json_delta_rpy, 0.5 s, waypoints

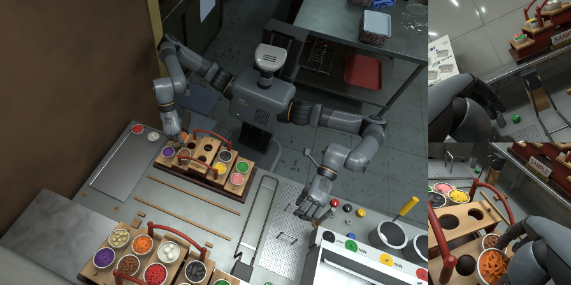R 493 -184 946, -12 12 -99, 83 56 -3, 33, tips 17 11 123, 26 78 125, 6 44 66, -13 41 59. L 551 345 980, 44 -19 -88, -89 -21 -41, 36, tips 17 -20 124, 26 -73 125, 6 -73 125, -15 -73 121. Base. Camera 980 220 1869, -49 -25 -84, -49 87 3

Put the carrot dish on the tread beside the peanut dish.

{"right": {"position": {"x": -9.6, "y": 36.1, "z": -5.3}, "rotation": {"roll": 0.1, "pitch": 0.2, "yaw": 8.5}, "grip": 0.19, "thumb": {"thumb_x": 1.1, "thumb_y": 7.2, "thumb_z": -0.5}, "index": {"index_x": -1.0, "index_y": -6.6, "index_z": -0.8}, "middle": {"middle_x": 0.0, "middle_y": 0.0, "middle_z": -0.1}, "ring": {"ring_x": 0.1, "ring_y": 0.0, "ring_z": -0.1}}, "left": {"position": {"x": -0.1, "y": 0.3, "z": 0.0}, "rotation": {"roll": -0.1, "pitch": 0.0, "yaw": 0.0}, "thumb": {"thumb_x": 0.1, "thumb_y": -0.1, "thumb_z": 0.0}, "index": {"index_x": -0.3, "index_y": -0.5, "index_z": 0.0}, "middle": {"middle_x": 0.0, "middle_y": -0.1, "middle_z": 0.0}, "ring": {"ring_x": -0.2, "ring_y": 0.3, "ring_z": 0.2}}, "base": {"forward": 0.0, "left": 0.1, "turn_left": 0.0}}
